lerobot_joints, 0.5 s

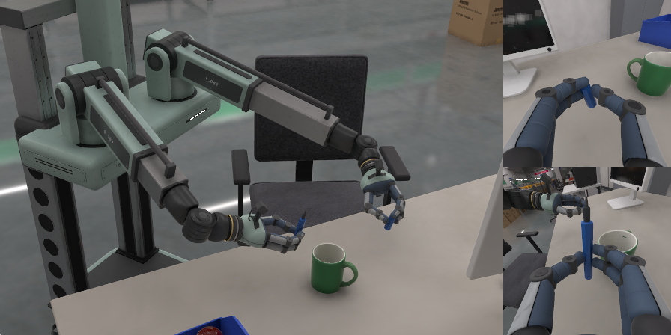R joints 21 71 84 79 -65 -5, 651 -164 121, 63 71 -30, 71 -69 -14, 7, tips 0 -11 145, 12 13 146, -12 13 146. L joints 4 75 229 81 -53 -19, 821 28 117, 60 -75 -28, -80 -57 -19, 5, tips 0 13 145, 12 -5 145, -12 -12 146. Torso joints 608. Camera 1134 -1211 975, -43 75 -50, 86 51 1
{"right_j1.pos": 20.7, "right_j2.pos": 71.3, "right_j3.pos": 84.1, "right_j4.pos": 78.6, "right_j5.pos": -65.4, "right_j6.pos": -4.6, "right_grip.pos": 6, "right_thumb_x.pos": 0.0, "right_thumb_y.pos": -11.2, "right_thumb_z.pos": 144.6, "right_index_x.pos": 11.5, "right_index_y.pos": 13.3, "right_index_z.pos": 145.9, "right_middle_x.pos": -11.5, "right_middle_y.pos": 13.0, "right_middle_z.pos": 146.5, "left_j1.pos": 3.8, "left_j2.pos": 74.6, "left_j3.pos": 229.2, "left_j4.pos": 81.3, "left_j5.pos": -53.0, "left_j6.pos": -18.7, "left_grip.pos": 4, "left_thumb_x.pos": 0.0, "left_thumb_y.pos": 13.3, "left_thumb_z.pos": 144.6, "left_index_x.pos": 11.5, "left_index_y.pos": -5.5, "left_index_z.pos": 145.4, "left_middle_x.pos": -11.5, "left_middle_y.pos": -12.4, "left_middle_z.pos": 146.1, "t1.pos": 607.7}

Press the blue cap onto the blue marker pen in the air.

{"right_j1.pos": 7.9, "right_j2.pos": 83.8, "right_j3.pos": 125.8, "right_j4.pos": 55.7, "right_j5.pos": -60.4, "right_j6.pos": 38.2, "right_grip.pos": 0, "right_thumb_x.pos": 0.0, "right_thumb_y.pos": 17.5, "right_thumb_z.pos": 127.6, "right_index_x.pos": 11.5, "right_index_y.pos": -9.7, "right_index_z.pos": 134.9, "right_middle_x.pos": -11.5, "right_middle_y.pos": -12.0, "right_middle_z.pos": 134.5, "left_j1.pos": -2.6, "left_j2.pos": 90.7, "left_j3.pos": 238.0, "left_j4.pos": 52.1, "left_j5.pos": -59.4, "left_j6.pos": 29.1, "left_grip.pos": 0, "left_thumb_x.pos": 0.0, "left_thumb_y.pos": 5.0, "left_thumb_z.pos": 141.3, "left_index_x.pos": 11.5, "left_index_y.pos": -2.2, "left_index_z.pos": 144.1, "left_middle_x.pos": -11.5, "left_middle_y.pos": -3.3, "left_middle_z.pos": 142.9, "t1.pos": 607.7}
